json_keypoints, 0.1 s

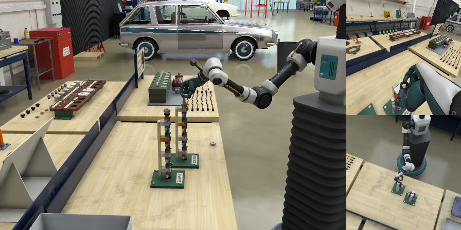R 605 -416 1095, 49 -4 -87, -8 -100 0, 12, tips 18 26 106, 18 63 108, 6 44 68, -10 41 61, -21 40 55. Base. Camera 1513 1022 1587, -48 -82 -32, -86 51 -1
{"arm": {"points": [546.1, -411.8, 1199.1, 606.5, -400.3, 1094.7, 603.9, -432.5, 1094.7], "thumb": [18.0, 26.1, 106.0], "index": [17.9, 63.1, 107.9], "middle": [6.1, 43.6, 68.0], "ring": [-9.6, 41.3, 60.7], "little": [-21.2, 40.2, 55.1]}, "base": [0.0, 0.0, 0.000]}

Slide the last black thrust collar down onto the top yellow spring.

{"arm": {"points": [546.5, -411.9, 1190.0, 607.0, -401.3, 1085.8, 604.5, -432.1, 1085.8], "thumb": [18.0, 26.9, 105.4], "index": [18.1, 61.3, 107.2], "middle": [6.1, 43.7, 68.8], "ring": [-9.7, 41.5, 60.6], "little": [-20.9, 40.2, 55.0]}, "base": [0.0, -0.1, 0.000]}
